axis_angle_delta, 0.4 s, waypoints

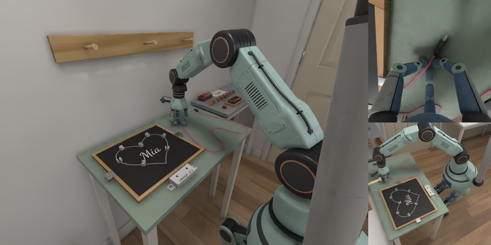R 546 -158 794, -1 0 -100, -13 -99 0, 16, tips 0 -16 146, 14 8 146, -14 8 146. Base. Camera -10 448 1271, 56 -66 -50, -75 -66 3

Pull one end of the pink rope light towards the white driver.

position: -0.1 0.0 -1.0; rotation: -0.09 0.99 0.10 0.5; gripper: 0.0; thumb: 0.0 0.7 0.0; index: -0.6 -0.4 0.0; middle: 0.6 -0.4 0.0
base: 0.0 0.0 0.0
